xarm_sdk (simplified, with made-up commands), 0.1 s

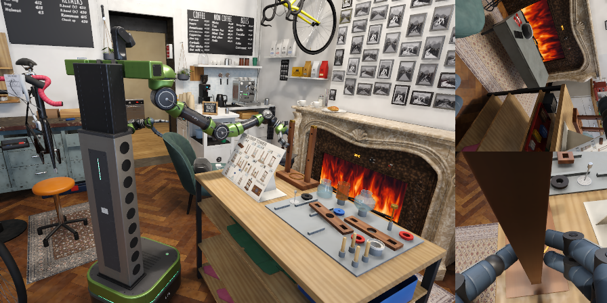R 536 -811 213, -49 -58 -65, -77 64 1, 21, tips 0 -19 144, 12 19 146, -12 19 146. L 611 195 184, 57 -72 -40, -10 -54 84, 126, tips 0 75 145, 12 -74 147, -12 -74 147. Base. Camera -1038 -1082 657, 87 38 -31, 41 -91 2
right.set_servo_cartesian([536.1, -811.1, 212.7, 179.1, -49.5, -129.2])
right.set_gripper_position(143)
right.move_thumb(0.0, -19.3, 144.1)
right.move_index(11.5, 18.9, 146.2)
right.move_middle(-11.5, 19.1, 146.3)
left.set_servo_cartesian([610.8, 194.9, 183.6, 115.4, -21.9, 28.1])
left.set_gripper_position(850)
left.move_thumb(0.0, 75.1, 145.4)
left.move_index(11.5, -74.1, 146.5)
left.move_middle(-11.5, -74.1, 146.5)
base.move(0.0, 0.0, 0.0)

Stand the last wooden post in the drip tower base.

right.set_servo_cartesian([545.7, -798.1, 227.1, 179.1, -49.5, -129.2])
right.set_gripper_position(215)
right.move_thumb(0.0, -25.3, 145.1)
right.move_index(11.5, 23.8, 146.2)
right.move_middle(-11.5, 24.0, 146.2)
left.set_servo_cartesian([610.6, 195.0, 183.8, 115.2, -21.9, 28.1])
base.move(0.1, 0.0, 0.0)
